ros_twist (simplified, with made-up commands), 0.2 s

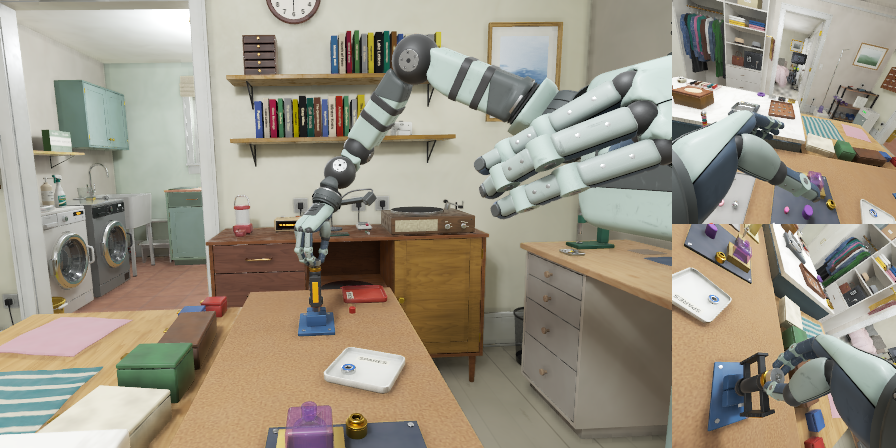R 498 -378 143, 1 0 -100, 78 63 1, 18, tips 13 22 104, 20 51 105, 5 53 105, -8 35 47. L 418 220 331, 29 -83 -48, -95 -30 -4, 81, tips 13 10 103, 18 -89 104, 3 -89 105, -11 -90 102. Base. Camera 593 450 338, -17 -98 -14, -99 17 -2

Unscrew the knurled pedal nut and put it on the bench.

right_twist: {linear: {x: 0.001, y: 0.010, z: -0.001}, angular: {x: 0.00, y: 0.00, z: 2.00}}
right_gripper: {position: 0.003}
right_thumb: {thumb_x: 0.000, thumb_y: 0.000, thumb_z: 0.000}
right_index: {index_x: 0.000, index_y: 0.000, index_z: 0.000}
right_middle: {middle_x: 0.000, middle_y: 0.000, middle_z: 0.000}
right_ring: {ring_x: 0.000, ring_y: 0.000, ring_z: 0.000}
left_twist: {linear: {x: 0.001, y: -0.002, z: 0.000}, angular: {x: 0.00, y: 0.00, z: 0.00}}
left_gripper: {position: 0.081}
left_thumb: {thumb_x: 0.000, thumb_y: 0.000, thumb_z: 0.000}
left_index: {index_x: 0.000, index_y: 0.000, index_z: 0.000}
left_middle: {middle_x: 0.000, middle_y: 0.000, middle_z: 0.000}
left_ring: {ring_x: 0.000, ring_y: 0.000, ring_z: 0.000}
cmd_vel: {linear: {x: 0.000, y: 0.000}, angular: {z: 0.00}}
